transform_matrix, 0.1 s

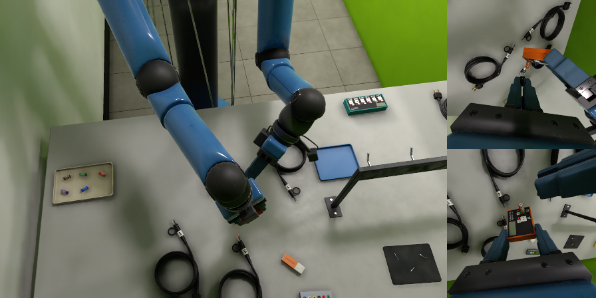R 625 102 162, -6 27 -96, -40 88 27, 54. L 532 115 174, 36 -56 -75, 72 -34 61, 9. Base. Camera 907 10 991, -48 5 -87, 9 100 1
right matrix: -0.917 -0.396 -0.056 0.625 -0.396 0.878 0.270 0.102 -0.058 0.269 -0.961 0.162; gripper: 0.054
left matrix: 0.597 0.715 0.363 0.532 0.754 -0.345 -0.559 0.115 -0.275 0.608 -0.745 0.174; gripper: 0.009
base: 0.000 0.000 0.000

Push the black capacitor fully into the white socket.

right matrix: -0.917 -0.394 -0.055 0.624 -0.394 0.879 0.270 0.101 -0.059 0.269 -0.961 0.162; gripper: 0.045
left matrix: 0.605 0.708 0.365 0.543 0.751 -0.355 -0.557 0.111 -0.265 0.611 -0.746 0.171; gripper: 0.000
